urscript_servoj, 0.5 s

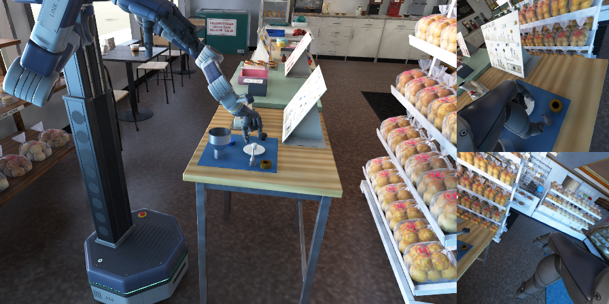R joints 66 77 -33 94 76 -97 12, 492 -361 1322, 17 21 -96, 98 7 19, 96, tips 15 -12 123, 21 106 124, 4 106 125, -13 107 122, -28 104 102. L joints 0 58 -78 58 20 -92 127, 590 40 939, 20 -11 -97, -44 -90 1, 33, tips 15 -14 124, 15 -79 125, 6 -44 74, -10 -41 66, -22 -39 59. Torso joints 709. Base. Camera 849 -998 1460, -28 83 -48, 94 34 2
servoj([1.1492, 1.3477, -0.5801, 1.6391, 1.3297, -1.6911, 0.2152]) # right
rq_move(0) # right
set_thumb([0.015, -0.012, 0.123]) # right
set_index([0.021, 0.106, 0.124]) # right
set_middle([0.004, 0.106, 0.125]) # right
set_ring([-0.013, 0.107, 0.122]) # right
set_little([-0.028, 0.104, 0.102]) # right
servoj([-0.0031, 1.0152, -1.3621, 1.0101, 0.3420, -1.6117, 2.2218]) # left
rq_move(169) # left
set_thumb([0.015, -0.014, 0.124]) # left
set_index([0.015, -0.079, 0.125]) # left
set_middle([0.006, -0.044, 0.074]) # left
set_ring([-0.010, -0.041, 0.066]) # left
set_little([-0.022, -0.039, 0.059]) # left
set_torso([0.709])
set_base([0.000, 0.000, 0.0000])

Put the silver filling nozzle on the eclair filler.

servoj([-0.0509, 1.0110, -1.3536, 0.9325, 0.3417, -1.5711, 2.2151]) # left
rq_move(167) # left
set_thumb([0.016, -0.014, 0.124]) # left
set_index([0.015, -0.080, 0.125]) # left
set_little([-0.021, -0.039, 0.059]) # left
set_base([0.000, 0.000, 0.0001])
